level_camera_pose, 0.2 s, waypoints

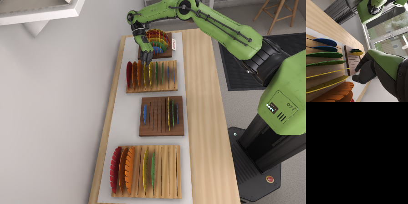R -148 698 679, -30 86 -41, 66 -13 -74, 5, tips 15 33 125, 15 61 126, 7 43 74, -10 40 65. Base. Camera 843, -13 84 53, 99 15 0
R463675420470586459566487426005t500500500i500500500m500500500r500500500 B500500500

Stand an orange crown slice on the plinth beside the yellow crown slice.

R463675419470586458566487426004t501499500m500500499 B500500527
